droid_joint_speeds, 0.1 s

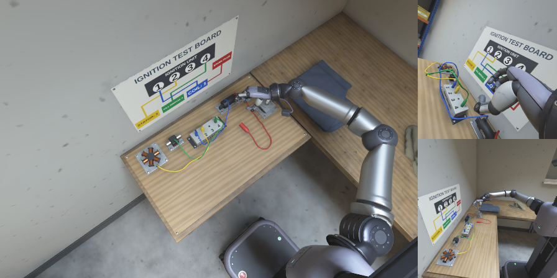R joints 105 63 66 77 -14 -38 -56, 606 -220 185, 20 55 -81, 75 45 49, 19, tips 14 18 90, 14 61 91, 5 37 63, -8 34 55. Torso joints 725. Base. Camera 336 176 1015, 28 -24 -93, -65 -76 1

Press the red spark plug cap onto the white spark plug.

[0.20, -0.03, -0.04, 0.03, -0.58, -0.50, -0.81, 0.76, 0.000, 0.000, 0.000, 0.000, 0.000, 0.000, 0.000, 0.000, 0.000, 0.000, 0.000, 0.000, 0.000, 0.000, 0.000, 0.00]
